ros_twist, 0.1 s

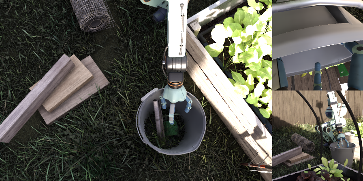R 344 633 233, 23 52 -82, -27 85 46, 94, tips 0 -55 147, 48 28 147, -47 27 146. Camera 592 717 1222, -16 -24 -96, -85 53 0

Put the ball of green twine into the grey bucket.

twist: {linear: {x: -0.001, y: 0.001, z: 0.121}, angular: {x: 0.12, y: 0.03, z: 0.09}}
gripper: {position: 0.103}
thumb: {thumb_x: 0.000, thumb_y: 0.000, thumb_z: 0.000}
index: {index_x: 0.000, index_y: 0.000, index_z: 0.000}
middle: {middle_x: 0.000, middle_y: 0.000, middle_z: 0.000}
